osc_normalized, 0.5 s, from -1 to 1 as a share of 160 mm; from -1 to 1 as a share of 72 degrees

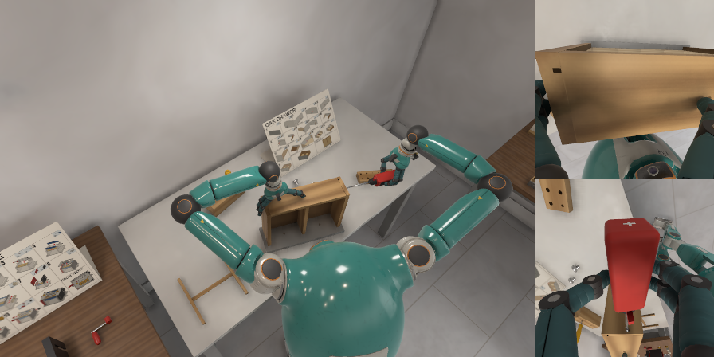R 441 -304 276, -4 25 -97, -98 -19 -1, 35, tips 0 -22 142, 12 30 147, -12 29 147. L 376 140 264, 4 -19 -98, 14 -97 19, 126, tips 0 92 134, 12 -91 136, -12 -91 136. Base. Camera -337 269 1403, 60 -7 -80, -13 -99 -2

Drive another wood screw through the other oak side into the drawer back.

[-0.010, 0.041, -0.001, 0.000, 0.000, 0.000, 0.69, 0.000, 0.000, 0.000, 0.000, 0.000, 0.000, 0.000, 0.000, 0.000, 0.000, 0.000, 0.000, 0.000, 0.000, 0.000, -1.00, 0.000, 0.000, 0.000, 0.000, 0.000, 0.000, 0.000, 0.000, 0.000, 0.000, 0.000, 0.000]
